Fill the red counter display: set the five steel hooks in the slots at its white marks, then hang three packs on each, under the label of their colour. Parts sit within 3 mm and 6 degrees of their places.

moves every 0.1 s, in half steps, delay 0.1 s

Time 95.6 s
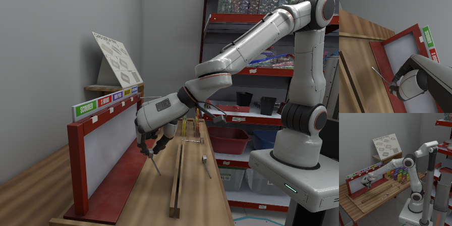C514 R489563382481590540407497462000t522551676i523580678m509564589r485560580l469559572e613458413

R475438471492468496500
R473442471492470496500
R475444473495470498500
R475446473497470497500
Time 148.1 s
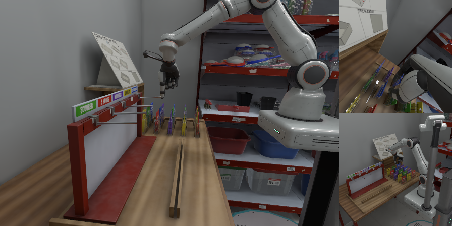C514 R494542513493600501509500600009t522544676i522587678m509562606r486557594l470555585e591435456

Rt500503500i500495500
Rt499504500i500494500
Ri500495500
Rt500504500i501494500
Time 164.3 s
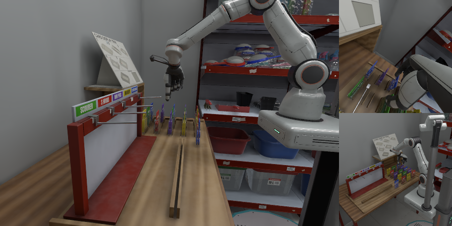C514 R499546530494600499510501599048t521519677i521614678m509562605r486557594l470555585e589438464

R474522552
R487522528
R495514510
R500506500
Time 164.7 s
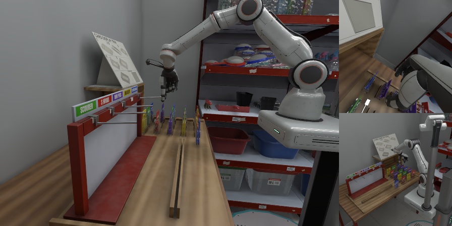C514 R494551540494600500510501599048t521519677i521614678m509562605r486557594l470555585e585443468

hold
hold
hold
hold
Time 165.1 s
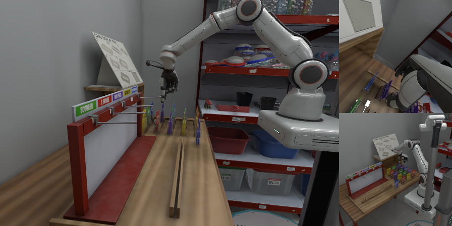C514 R494551540493600501510500599048t521519677i521614678m509562605r486557594l470555585e585443468

hold
R500498497
hold
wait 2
R503508497500498500500
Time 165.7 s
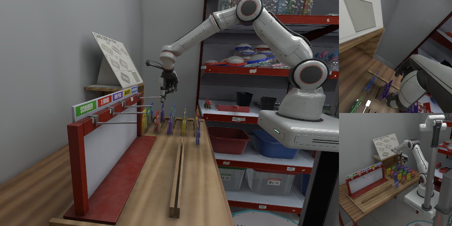C514 R494551540493600501510500599048t521519677i521614678m509562605r486557594l470555585e585443468

R503520497
R503530497500498500500
R501534499
R501528499
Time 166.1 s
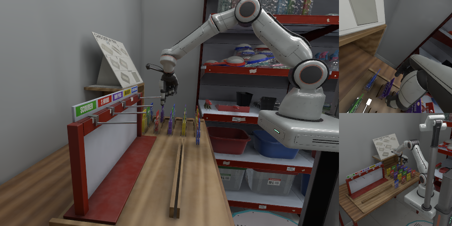C514 R494558540493600501509500600048t521519677i521614678m509562605r486557594l470555585e583445469

R504520499
R504508499
hold
R501498499500498500500
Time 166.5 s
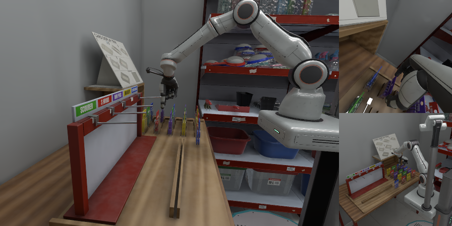C514 R494561540493600501509500600048t521519677i521614678m509562605r486557594l470555585e582446469

hold
hold
R497496500
hold
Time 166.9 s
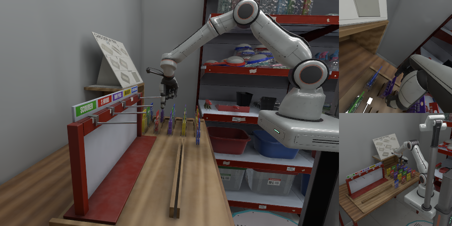C514 R494561540493600501508500600048t521519677i521614678m509562605r486557594l470555585e582446469

R497498500
hold
R501498499
hold
Rt500503500i500497500
Rt500505500i500495500
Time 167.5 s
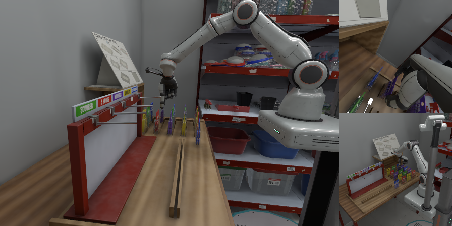C514 R494561540493600501508500600048t521519677i521614678m509562605r486557594l470555585e582446469

Rt500505500i500495500
Rt500505500i500495500
Rt500502500i500497500l500500499
Rt501506499i501494499m500500497r500500497l500500497
Rt501510499i501490499m500499495r500500496l501500496
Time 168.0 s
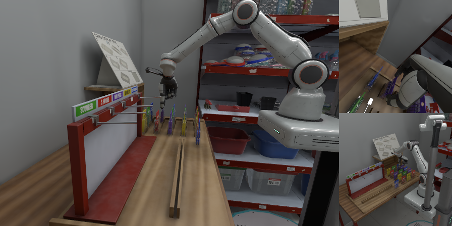C514 R494561540493600501508500600043t521522677i521610678m509562605r486557593l470555584e582446469

Rr500500496
Rt500511499i501489499m500500495r500500496l501501496
Rm500500495r500500496
Rr500500496l501501496
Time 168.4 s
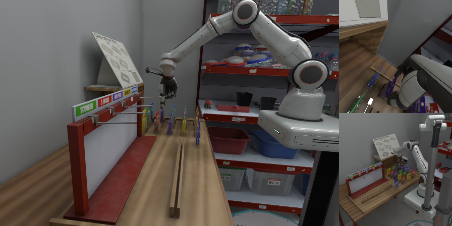C514 R494561540493600501508500600041t521523677i522609678m509561598r486557588l470556579e582446469

Rm500500496r500501496l500501497
Rm500500496r500501496l500501497
R501496499m500500496r499501496l500501497
R501488499m500501496r499501496l500501497
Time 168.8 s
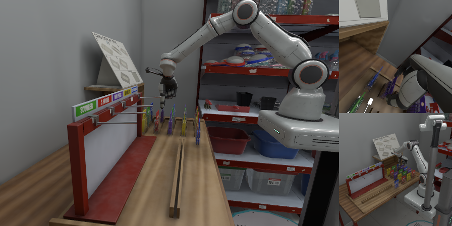C514 R494561540493600501508500600041t521523677i522609678m509561593r486558583l470558575e582446469

R501478499
R501462499t501511499m500502498r500502498l500501498
R504446496
R506436486
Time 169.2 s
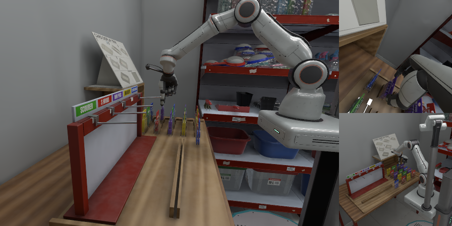C514 R494551539493600501508500600042t521523677i522609678m509563590r486559580l469559572e585443468

R510436472m500501499r499502499
R515438454
R522442443500502500500
R522446435
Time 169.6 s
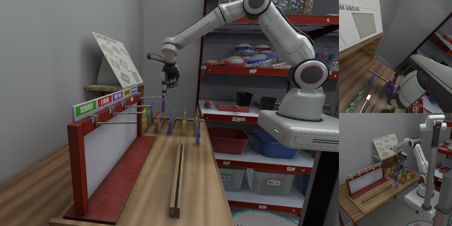C514 R497540530492600501509499600043t521523677i522609678m509564589r485561579l469559572e592435462

R524452431
R524456428
R525462426
R526468424
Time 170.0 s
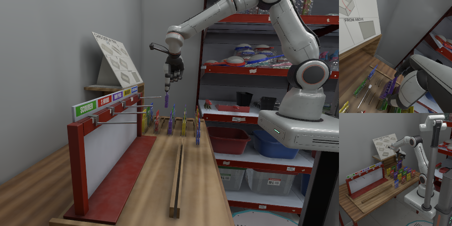C514 R502530514492600502509499600043t521523677i522609678m509564589r485561579l469559572e601428454

R527472422
R527476419
R527480417
R527486417
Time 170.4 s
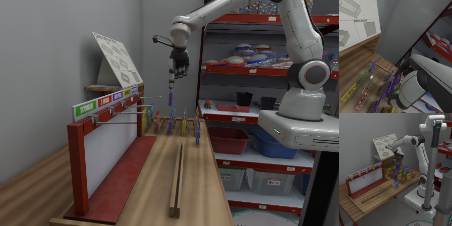C514 R507525497492600502509499600043t521523677i522609678m509564589r485561579l469559572e609424448

R529492418
R529498418499502499500
R527500417
R529506418
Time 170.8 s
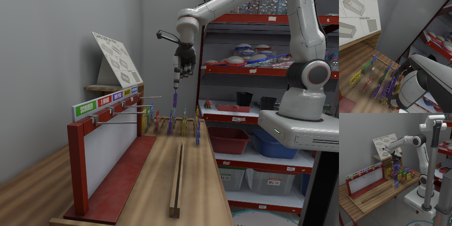C514 R513524479492600502510499600043t521523677i522609678m509564589r485561579l469559572e615421443

R529512418
R527518419
R527520419
R529526421
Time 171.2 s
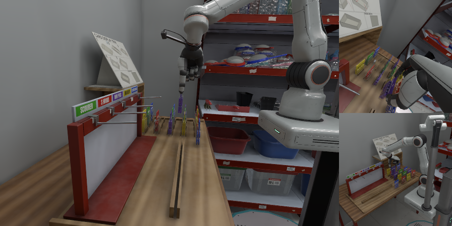C514 R520528458492600502510499600043t521523677i522609678m509564589r485561579l469559572e618421439

R527530422
R525536426
R524540428
R524546431
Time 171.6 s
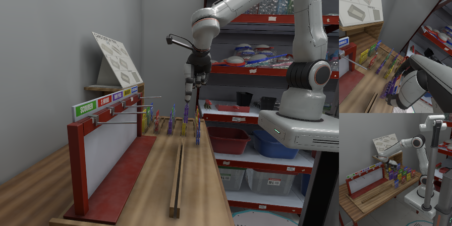C514 R524535444492600502510499599043t521523677i522609678m509564589r485561579l469559572e616421435

R524550433
R522554440497502500500
R518558449
R515560463
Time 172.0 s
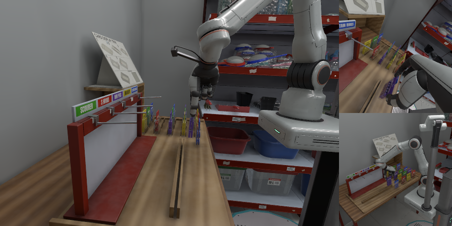C514 R528547430492600502511499599043t521523677i522609678m509564589r485561579l469559572e611424429

R511556477
R508546491
R504538499
R501528501
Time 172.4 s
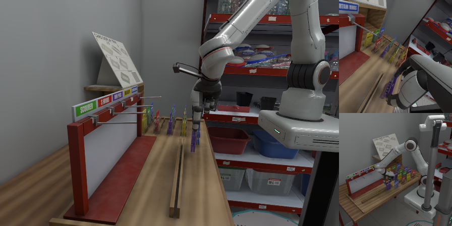C514 R530558426492600501511499599043t521523677i522609678m509564589r485561579l469559572e605427425

R500520503
R500512503
R503506503
hold
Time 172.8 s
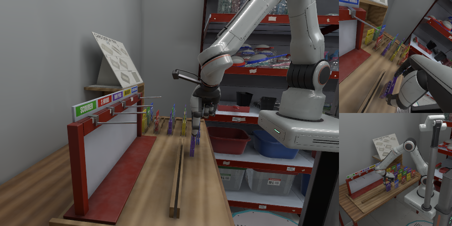C514 R530562427492600501511500599042t521523677i522609678m509564589r485561579l469559572e604428424

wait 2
Rt501505500i500495500
Rt499500500i500499500
Rt500499500i500501500
Rt500498500i500502500
Rt500498500i500502500
Rt500497500i500503500
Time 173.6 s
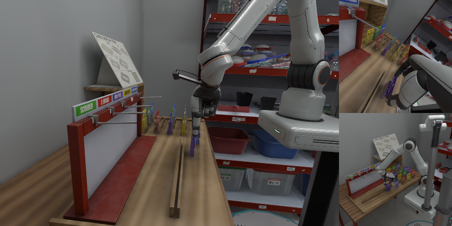C514 R530562427493600501511500599046t521521677i521612678m509564589r485561579l469559572e604428424

Rt500497500m500500501r500500501l500500501
Rt500498500m500499507r500499502l500499502
Rm500499508r500497509l501497508
Rm500500508r500498506l501498505
